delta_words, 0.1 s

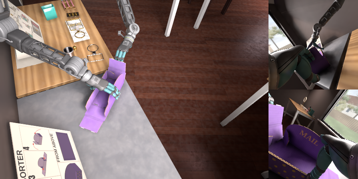R -101 782 524, 20 98 -7, 92 -21 -33, 96, tips 15 -37 105, 21 130 107, 4 130 108, -13 131 105. L -39 766 747, -18 83 -53, 26 55 79, 56, tips 15 -11 124, 21 -83 125, 4 -82 126, -13 -83 121. Base. Camera 1607, 6 81 58, 100 -7 0

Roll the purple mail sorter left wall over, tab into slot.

R left 3 down 6 away 4 tipaway 0t500500500i501497503m500500500r500500500 L away 1 tipaway 0 open 1t500500500i500500500m500499499r500500500
